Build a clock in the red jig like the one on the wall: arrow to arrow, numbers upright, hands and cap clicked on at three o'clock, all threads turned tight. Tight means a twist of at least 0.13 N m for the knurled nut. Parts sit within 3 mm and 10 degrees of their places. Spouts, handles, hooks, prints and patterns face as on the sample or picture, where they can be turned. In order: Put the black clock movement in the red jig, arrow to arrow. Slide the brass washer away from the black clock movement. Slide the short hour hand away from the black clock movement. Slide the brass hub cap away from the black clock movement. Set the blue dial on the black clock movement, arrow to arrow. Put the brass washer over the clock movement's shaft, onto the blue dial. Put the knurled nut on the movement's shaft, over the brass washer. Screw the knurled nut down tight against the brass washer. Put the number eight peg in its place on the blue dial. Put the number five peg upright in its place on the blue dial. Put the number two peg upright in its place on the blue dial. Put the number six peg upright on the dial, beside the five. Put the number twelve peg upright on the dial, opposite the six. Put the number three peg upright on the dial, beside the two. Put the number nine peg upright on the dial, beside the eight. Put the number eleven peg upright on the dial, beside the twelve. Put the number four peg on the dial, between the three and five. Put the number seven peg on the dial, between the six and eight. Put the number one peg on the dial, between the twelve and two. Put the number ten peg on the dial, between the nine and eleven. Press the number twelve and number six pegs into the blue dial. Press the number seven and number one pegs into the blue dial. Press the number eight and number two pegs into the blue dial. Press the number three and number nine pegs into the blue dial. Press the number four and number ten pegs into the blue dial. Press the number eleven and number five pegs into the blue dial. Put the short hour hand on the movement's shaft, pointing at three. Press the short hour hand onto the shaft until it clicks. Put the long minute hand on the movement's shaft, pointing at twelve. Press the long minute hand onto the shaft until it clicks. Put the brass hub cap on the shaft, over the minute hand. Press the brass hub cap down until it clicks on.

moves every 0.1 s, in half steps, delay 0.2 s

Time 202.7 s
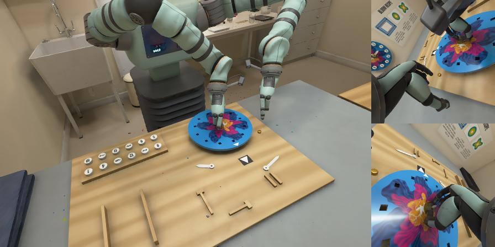C538 R518609381500600500475500403008t513524591i516553592m506537554e472514390 L556602390500600500528500596048t513502603i512420605m505463562e596521467

R499498501500488500500t499498500i499502500
R499498501500474500500t499497500i499502500
R499498499500442500500t499497500i500502499
R499498499500410500500t500496500i500505500m500500501
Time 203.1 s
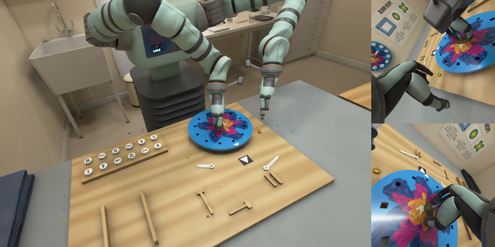C538 R518610381500600500480500402010t513523591i515554592m506536554e471514390 L556602390500600500527500596048t513502603i512420605m505463562e596521467

R497498500501396499500t500498500i499505500m500500504
R497496500501394499500t501499500i499503500m500500505
R497496500500392497500m500500505e419514450
R500498500500392497500m500501504
